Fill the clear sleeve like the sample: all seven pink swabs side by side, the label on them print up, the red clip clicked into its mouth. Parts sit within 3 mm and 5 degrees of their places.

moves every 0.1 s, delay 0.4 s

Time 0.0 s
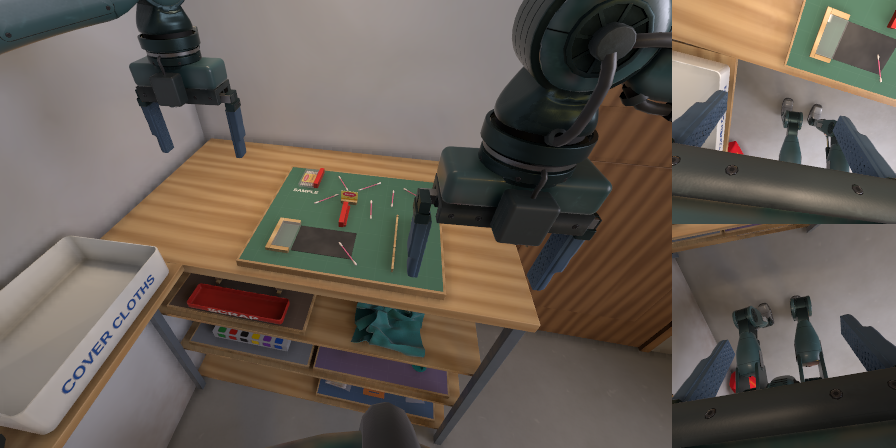C541 R535560299499600500599500488110e608515280 L448557358500600500599500488110e404513299 E508541

hold
B501499496
B505497486
B510495472
B515492458
B519490446
B522487436
B524486428
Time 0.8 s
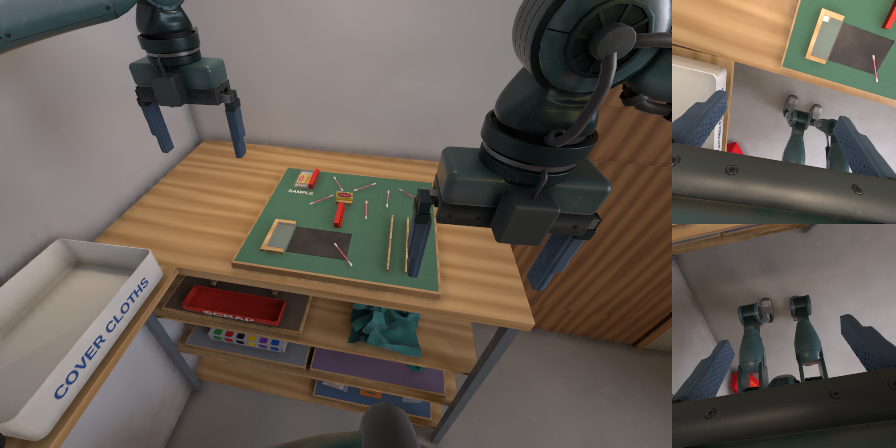C540 R538560299500600500599500486110e610515279 L452557361500600500599500486110e407513303 E508541

B526484423
B527484421
B526484423
B525486427
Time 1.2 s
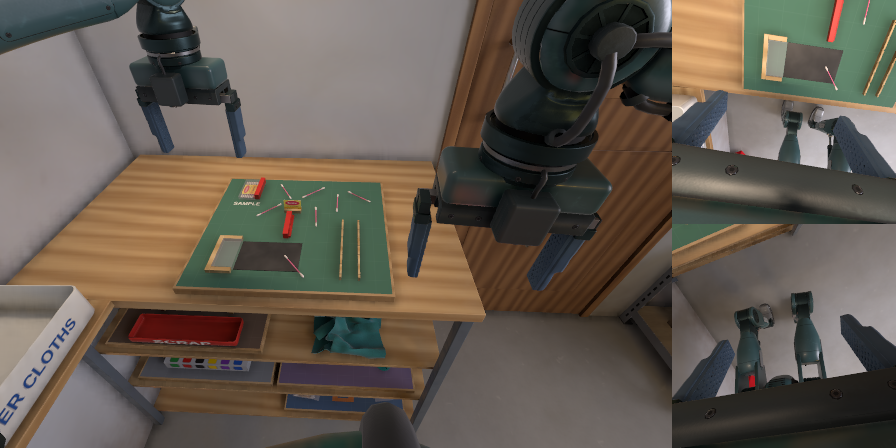C541 R537564304500600500598500482110e609519281 L454561368500600500598500482110e406517312 E508541

B522487434
B519489442
B516491454
B512494467
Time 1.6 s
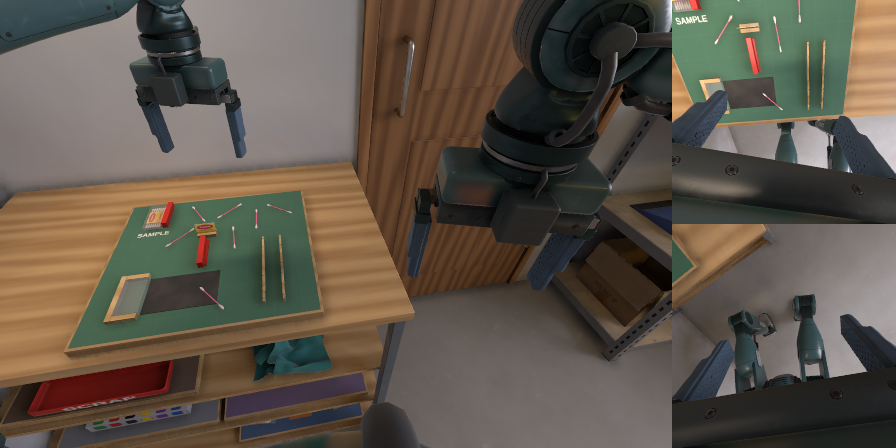C541 R536564301499600500599501484110e605519280 L452561363500600499599500484110e401517302 E508541

B507496481
hold
hold
hold
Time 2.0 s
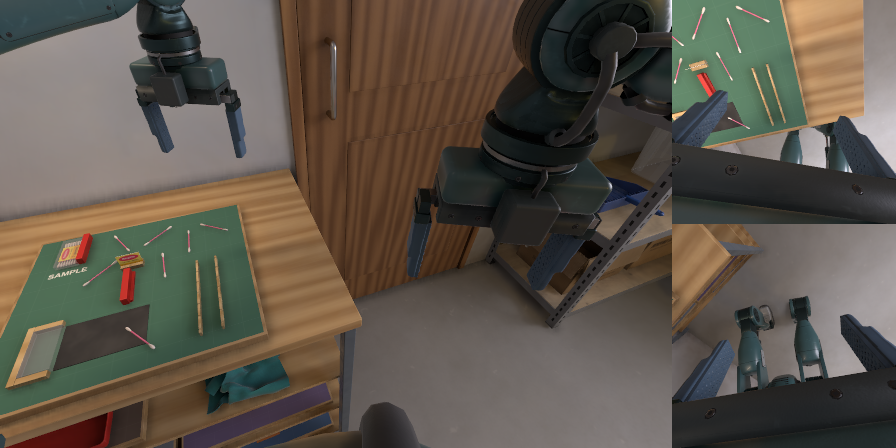C541 R532564301499600500599501486110e604519281 L447561363500600499599500486110e400517305 E508541

hold
hold
hold
hold
